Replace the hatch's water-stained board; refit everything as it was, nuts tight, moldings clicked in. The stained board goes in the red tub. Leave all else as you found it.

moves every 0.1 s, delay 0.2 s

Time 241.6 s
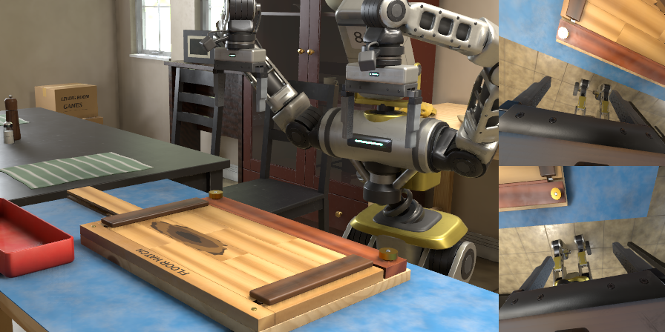C514 R494555617500600500423500564110e489520686 L555556529500600500423500564110e617521559

hold
B503500506
B511500520
B522501537
R500501498 L500501498 B530501551
L501501498 B533502558
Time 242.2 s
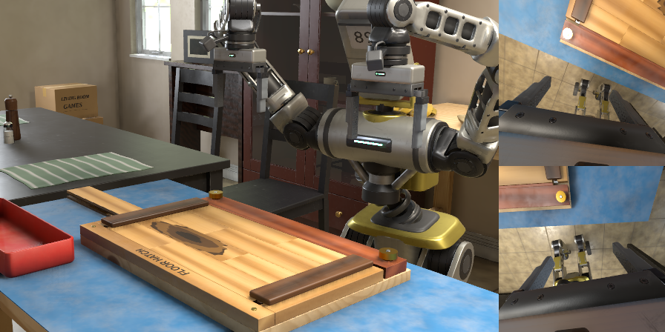C514 R494555608500600500420500560110e484520676 L559556524500600500420500560110e620521557

R501500499 B532502557
B527501548
R500500500 B518500532
B508500512
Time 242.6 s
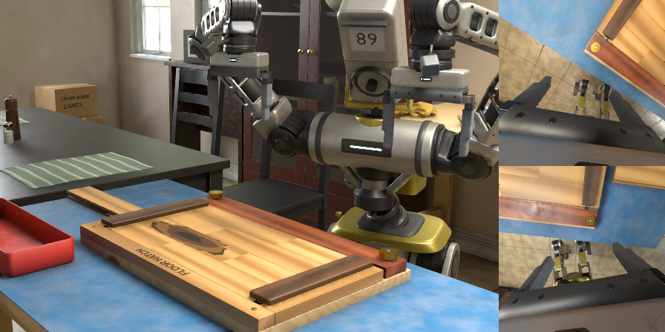C514 R495555581500600500411500546110e474520647 L574556510500600500411500545110e628522553

R499499503 L499499502 B504500492
B509500473
L497500500 B517500457
B523499445
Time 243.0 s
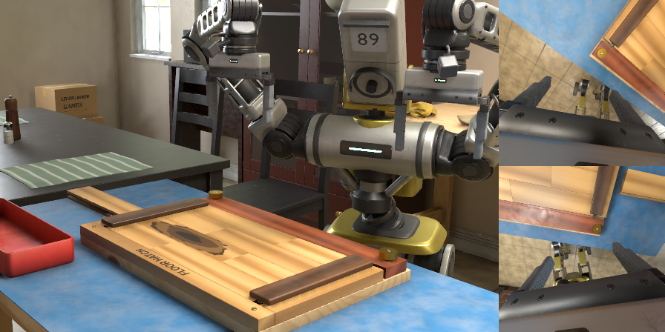C514 R493555579500600500412500547110e472520645 L570556507500600500411500546110e625521549

R499501500 B527498438
B528498436
B526499439
L500500500 B521499448
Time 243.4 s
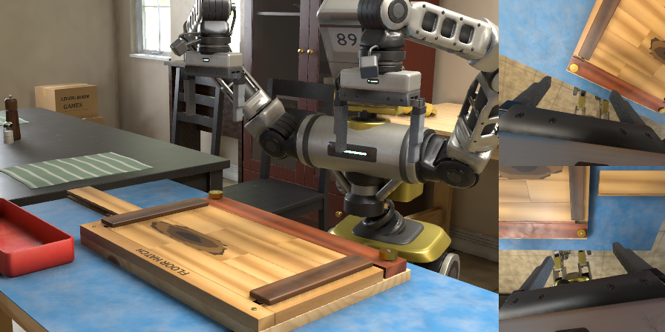C514 R477555586500600500421500562110e470520655 L540556501500600500421500562110e602521532

B515499462
L501500500 B508500480
R501499499
L503500499
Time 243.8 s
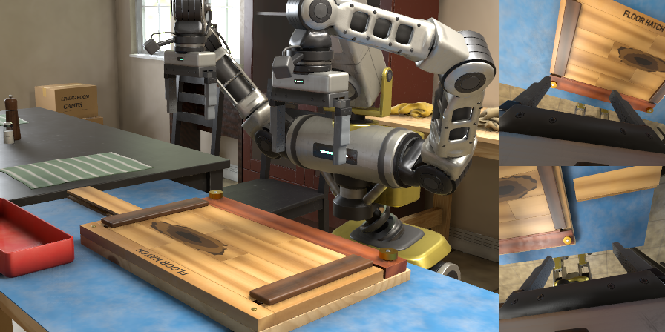C514 R468555592500600500429500571110e469520661 L520556500500600500429500571110e586522524

hold
hold
hold
hold
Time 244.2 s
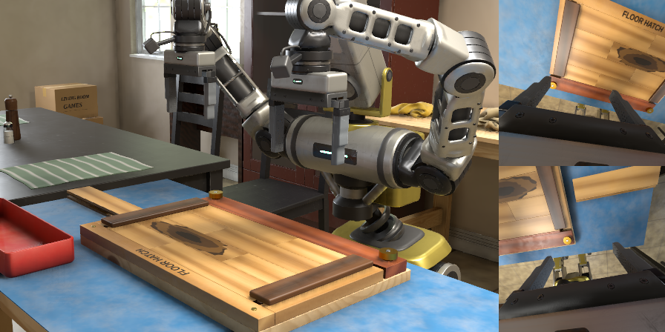C514 R469555592500600500429500571110e469520661 L522556500500600500429500571110e587522524

R502503499500513500460e496503499 L503503500500499500460
R503507498500529500460 L507507500500498500460e510504494
R504511497500541500460e497503500 L510510500500497500460e514508490
R506513497500549500476e494505499 L513512500500497500476
R505514497500553500500e494505499 L515514500500496500500
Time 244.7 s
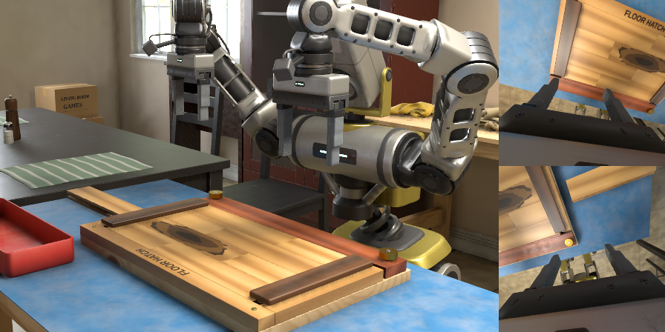C514 R470557591500600500452500588069e468521661 L524558500500600500428500569070e590523521

R506514497500555500500e497503499 L518515501500495500500e522509491
R506514497500555500500e497502499 L519517500500495500500e522513488
R506514497500555500500e496503498 L519518500500495500500
R506514497500554500500e496504498 L519518500500495500500
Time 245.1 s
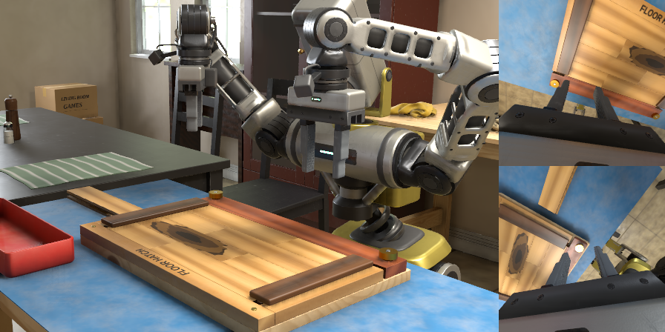C514 R472563590500600500530500596047e466522660 L531564500500600500423500564046e600527517

R506514497500554500500e499501498 L519517501500495500500
R506513496500555500500e499501498 L519517500501495500500e520514493
R506513496500555500500e497502497 L519518500501495500500e520518491
R505514496500554500500e497502497 L519518500500494500500e520517493
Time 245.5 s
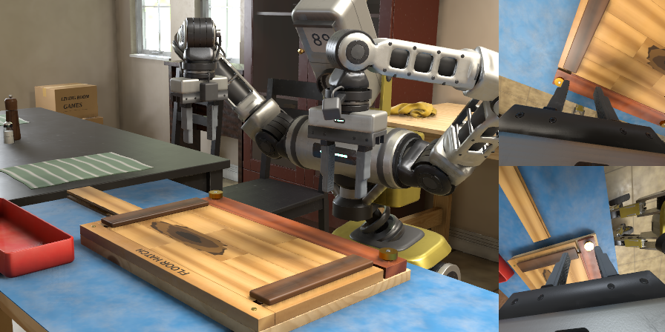C514 R475569588500600500590500544047e466523659 L539572500500600500419500558046e609532515

R506514497500554500500e497502497 L519517501500495499500e519515496
R506514497500555500500e496504497 L518516501500495499500e518517495
R506514497500555500500e499501497 L517516500500495500500e517520494
R506514497500555500500e500499496 L515514499500495500500
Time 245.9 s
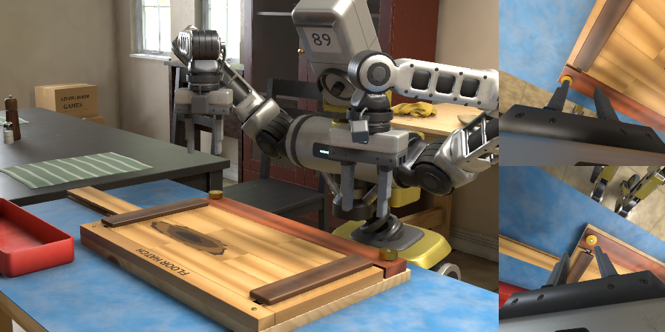C514 R477575587500600500593500464047e464524657 L547580500500600500414500552046e618539512

R506513497500554501500e500500495 L513513500500495500500
R505514497500554500500e499501495 L510512500
R505513496500554500500e499501495 L508512500
R504511497500553500500e501498496 L505513500500499500500
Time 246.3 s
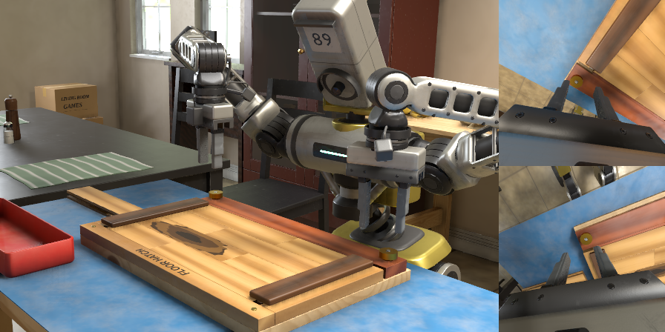C514 R480581585500600500537500407047e464524655 L553586500500600500411500545046e624546511

R504511498500549500500e500499497 L503514500
R504515498500534500500e499501496 L502514500
R503522498500517500500 L501513500
R502522499500506500500 L500510500
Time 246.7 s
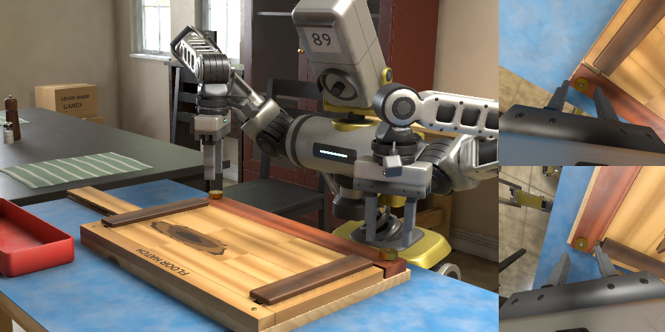C514 R482587584500600500465500406047e464524653 L556592500500600500410500544046e626549511

R501518500500502500500 L499506500
R500512500 L499504500e499506497
R500506500500500500460 L500503500500500500460e498508496
R500502500500499500460 L501502500500500500460
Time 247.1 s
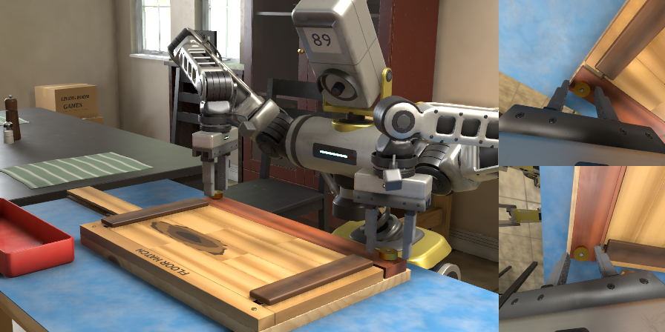C514 R483595584500600500455500411047e463525651 L555596500500600500410500544046e626551510

R500500500500499500460 L500501500500500500460
R499500499500500500490 L500500500
R499500499500500500490
R499500499500500500490
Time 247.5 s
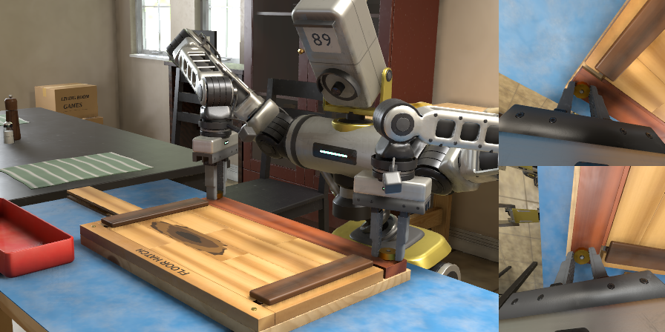C514 R483596584500600500456500410027e463526651 L555596500500600500410500544027e626552510

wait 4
R499500499500478500500 L500500500500480500500
R499500499499456500500 L500500500500459500500
R499500499499448500500 L500500500500451500500e500495502
R499500499500448500500 L500500500500451500500
R499500499500447500500e491512498 L500500500500451500500
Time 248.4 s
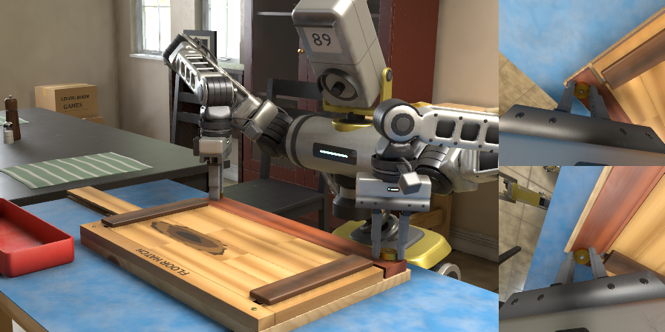C514 R483596584500600500505500400027e459530651 L556596500500600500400500497027e627551510

R499500499500447500500 L499500500500450500500e499502499
R499500498500447500500 L499500500500450500500
R499500498500447499500 L499500500500451500500
R499500498500447499500e493511497 L499500500500451500500
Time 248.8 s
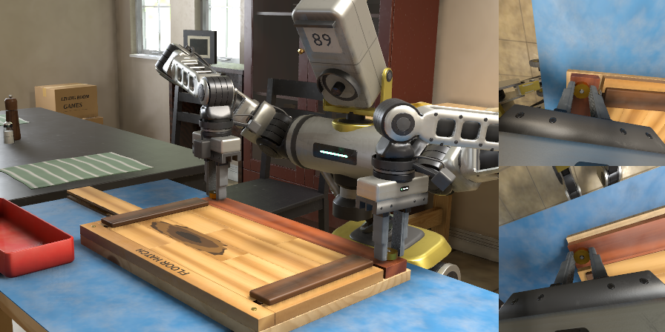C514 R483596584500600500574501433027e455536650 L556596500500600500429500430027e627551510

R500500498500447500500 L498500500500450500500
R500500498499447500500 L498500499500450500500
R500500498499447499500 L498500499500451501500
R500500498500447499500e495510497 L498500499500451501500
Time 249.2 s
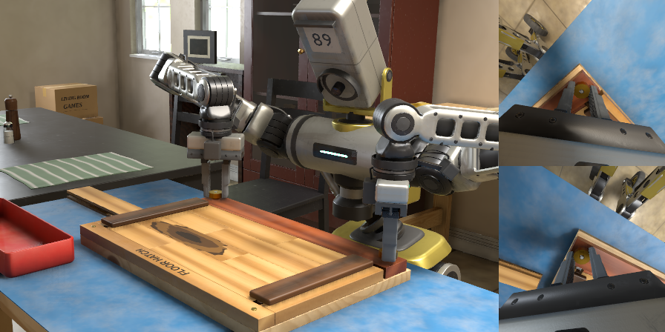C514 R483596584499600501600501505027e452541649 L556596501501600500495500400027e626551510

R500500498500447499500 L498500498500450501500e499503498
R500500498500447499500 L498500498500450501500
R500500498500447499500 L498500498500450501500
R501500498500447499500 L498500498499450501500
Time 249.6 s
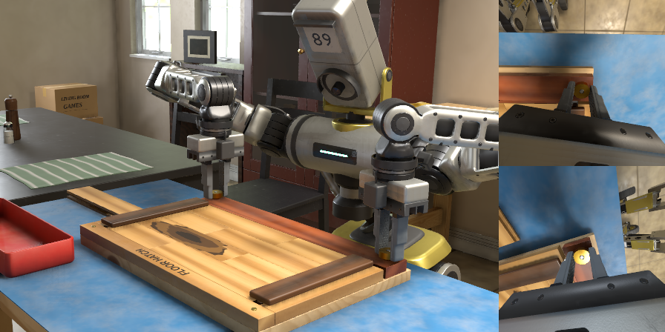C514 R482596584499600500567500575027e450545648 L556596501501600500564500423027e626551510

R501500499500447499500e497509497 L499500497499451500500
R501500499500447499500 L499500497499451500500
R501500499501447499500 L499500497499450500500
R501500499501447499500 L499500497499450500500
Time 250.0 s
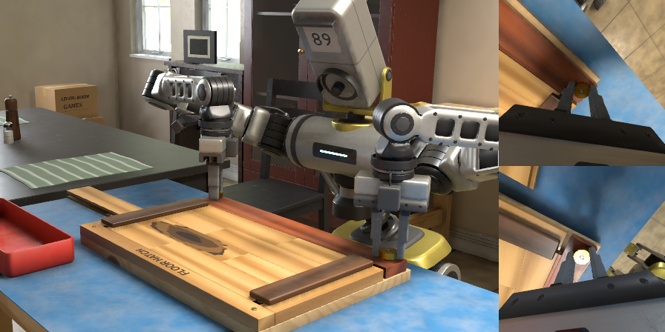C514 R482596584499600500494500600027e448549647 L556596501500600501599500486027e626551510

R501500499501447499500e497509496 L500500497499450500500
R501500499501447500500 L500500497499450500500e500503499
R501500499501447500500 L500500497499450500500
R500500499501447500500e498507496 L500500497499451500500
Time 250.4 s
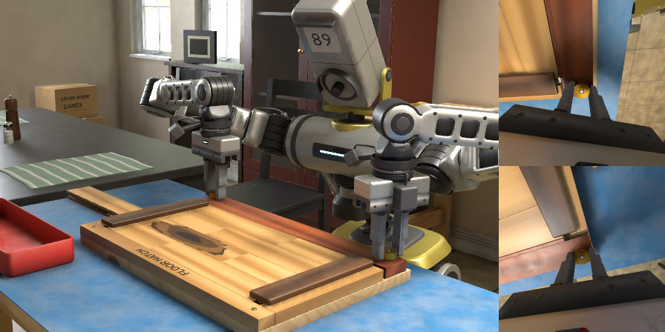C514 R482596584500600500425500566027e446554645 L555596501500600501582500557027e626551510

R500500500500450500500 L501500497500454500500
R500500500500469500500 L501500498500471499500
R500500500500489500500 L501500498499489499500
hold
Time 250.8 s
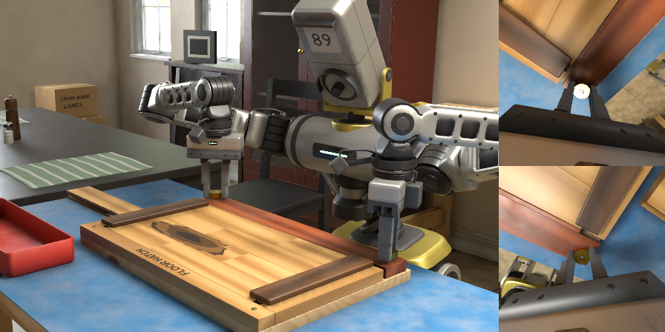C514 R483596584500600500400500507027e446557644 L555596501500600500534500594027e627550510

hold
L500500500500500500500
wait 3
R500500500500500500515 L500500500500501500515
hold
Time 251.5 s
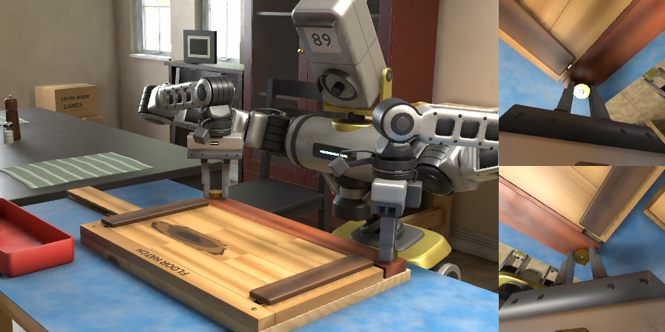C514 R483596584500600500400500505027e446557644 L555596501499600500532500595027e626550510

L500500500500500500500
hold
R500500499500502500500 L500500500500501500500
R500500500500519500500 L501500499500519500500
R500500500500541500500 L502500498499542500500
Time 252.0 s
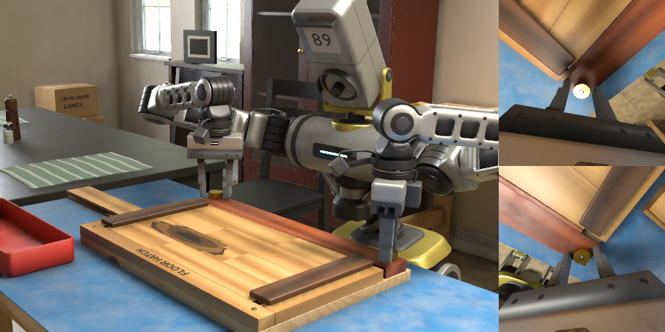C514 R483596584500600500400500506042e446557644 L555596501500600500532500595042e626550510

R500499500500552500500e503490503 L501500499499553500500
R500499500500555500500 L500500500500555500500
R500500500500556500500 L500500500500555500500e499501499
R500500500500556500500 L500500500500556500500
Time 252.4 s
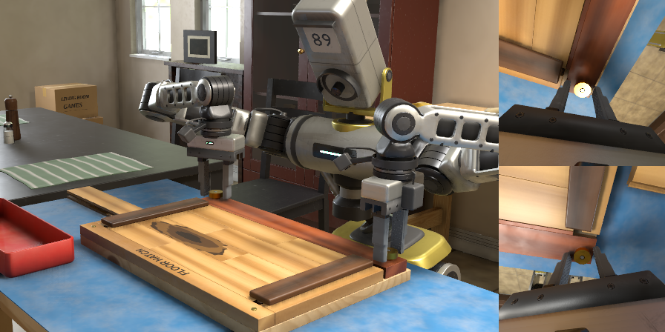C514 R483596584500600500421500561042e447554645 L556596500500600500581500559042e626553509

R500500500500555500500e504489504 L500499500500556500500
R500500500500555500500 L500500500500555500500
R501500500500556500500 L500500500500555500500e500502499
R500500500500556500500 L500500500499556500500
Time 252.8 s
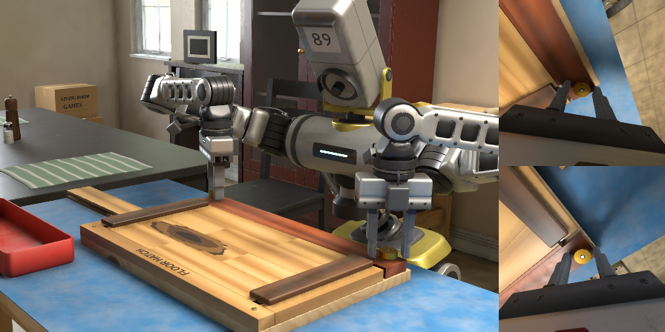C514 R482596584500600500493500600042e448549647 L556596500500600500598500479042e626554509

R500500500500555500500e505488505 L500500500500556500500
R500500500500555500500 L500501500500555500500
R500500500499556500500 L500500500500555500500e500502499
R500500500500556500500 L500500500500556500500
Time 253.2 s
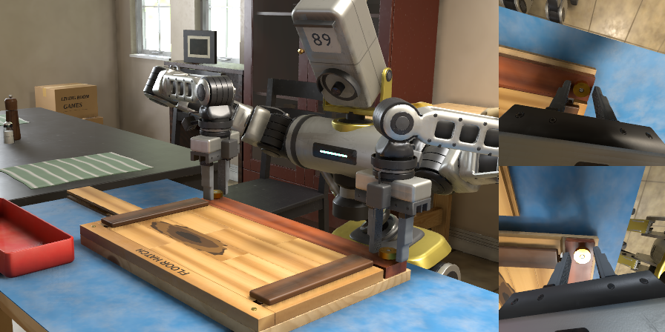C514 R483596584500600500569500572042e450544648 L556596500500600500550500414042e626556508

R500500500500555500500 L500500500500556500500
R500500500500555500500e507487503 L500501500500556500500e500502500
R500500501500555500500 L500500500500555500500
R500499500500556500500 L500499500500555500500
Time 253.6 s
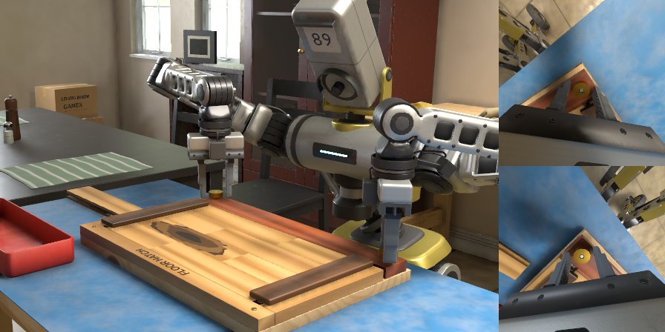C514 R483596584500600500600500497042e452539649 L556596500500600500469500405042e626556508

R500500499500556500500e509487502 L500500500500556500500
R500500500500555500500 L500500500500556500500e500501500
R500500500500555500500 L500500500500555500500
R500500500500556500500 L500500500500555500500
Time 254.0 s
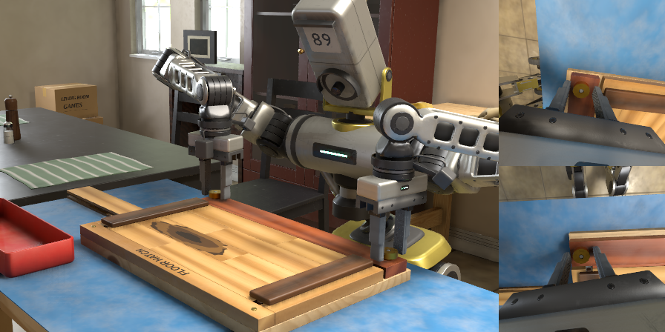C514 R483596584500600500564500423042e456534651 L556596500500600500409500459042e626558507

R500500500501556500500e512484501 L500501500500556500500
R500500500501555500500 L500500500500556500500
R500499500500555500500 L500500500500556500500e499500500
R500500500500554500500 L500500500500554500500
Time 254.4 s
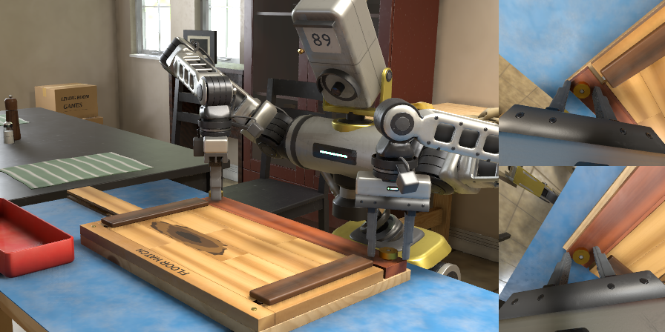C514 R483596584500600500486500401042e461527651 L556596500500600500409500541042e625559507

R500500500500537500500 L500499500500536500500
R500500500 L500500500500514500500
R500500501500502500500 L500500500500503500500
R500500500500500500460 L500500500500500500460
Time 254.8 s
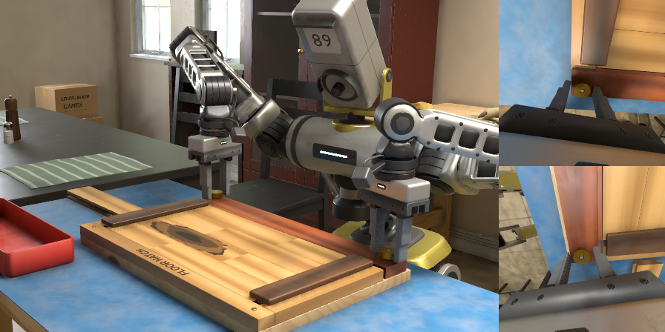C514 R483596584500600500430500429042e465524652 L556596500500600500450500587042e625559507

R500500500500500500460 L500500500500500500460
R500500500500500500460 L500500500500500500467
hold
R500500499500498500500 L500500499499498499500
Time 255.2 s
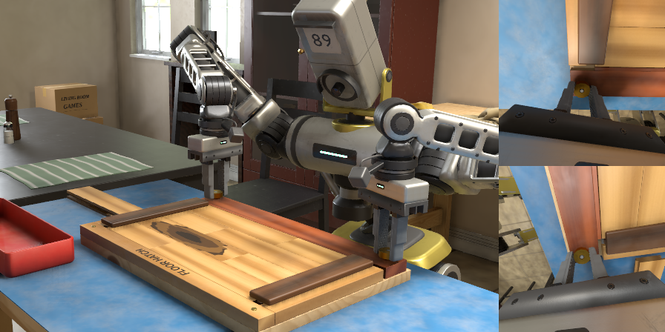C514 R483596584500600500429500429027e465524652 L556596501500600500452499587027e625560507

R500500499500481500500 L500500499500481499500
R500500499500459500500 L500500499500459500500
R500500499500447500500e488512499 L500500499500447500500e501496502
R500500499500444500500 L500500499500444500500
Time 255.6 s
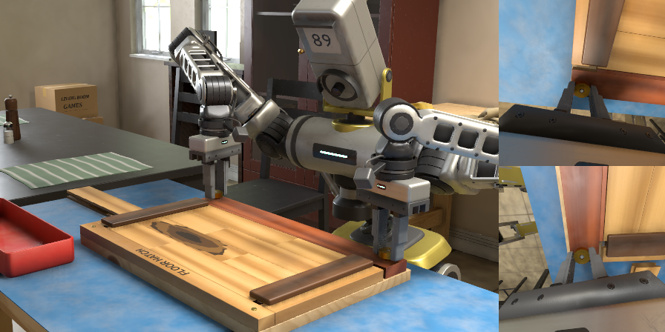C514 R483596584500600500453500412027e462526652 L556596501500600500428500569027e625559507

R500500499500444500500 L500500499500444500500
R500500499500444500500 L500500499500444500500
R500500499500444500500e490513498 L500500499500444500500e501495502
R500500499500444500500 L500500499500444500500
